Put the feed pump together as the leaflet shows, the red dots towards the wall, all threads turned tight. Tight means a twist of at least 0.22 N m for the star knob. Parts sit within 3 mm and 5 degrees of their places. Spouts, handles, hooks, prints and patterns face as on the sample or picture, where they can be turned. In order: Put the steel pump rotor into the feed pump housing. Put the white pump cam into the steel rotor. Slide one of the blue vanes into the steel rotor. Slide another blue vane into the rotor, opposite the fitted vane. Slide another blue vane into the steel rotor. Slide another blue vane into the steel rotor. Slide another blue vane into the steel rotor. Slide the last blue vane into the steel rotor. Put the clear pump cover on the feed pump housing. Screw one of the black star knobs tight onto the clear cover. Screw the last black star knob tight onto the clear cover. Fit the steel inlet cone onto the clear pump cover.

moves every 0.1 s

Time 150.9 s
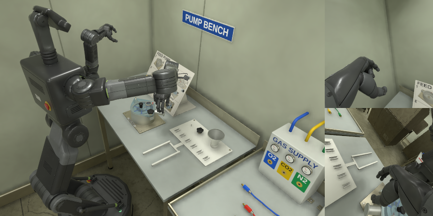C536 R506689512500600501456501410052t514513624i524581626m506581625r490540566l478540559e503619464 L429620604552564557514559420034t515487624i515419626m506457574r490459566l479461560e385674582

R542509489500479500500
R542510490500479499500
R542512490500479499500
R542513490500479499500
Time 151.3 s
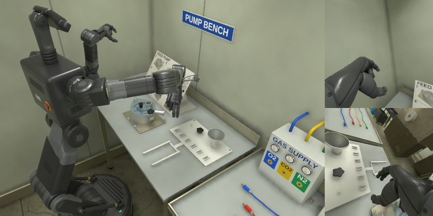C536 R523693508499600501483501401052t515513624i524581626m506581625r490540566l479540559e503620464 L429620604552564556514559420034t515487624i515419626m506457574r490459566l479461560e385674582

R542513489500478500500
R541513490500478500500
R541514490500479499500
R542515490500479499500
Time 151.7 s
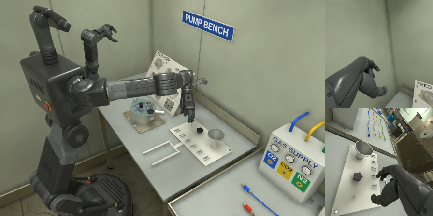C536 R540699503498600501512501401052t515513624i524581626m506581625r490540566l479540559e503623464 L429620604552564556514559420034t515487624i515419626m506457574r490459566l479461560e385674582

R537520491500481499500
R530528493500484499500
R519531495500490499500
R508527498500495499500
